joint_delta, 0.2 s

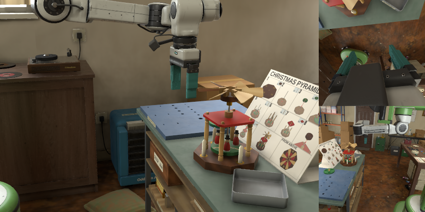R joints -28 82 83 99 -83 -98 -95, 760 -174 289, 0 0 -100, 43 -90 0, 94. Torso joints 437. Base. Camera 752 -1243 571, -5 95 -30, 100 6 1

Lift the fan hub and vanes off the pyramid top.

R473520484428491489513500 T501 B500500500
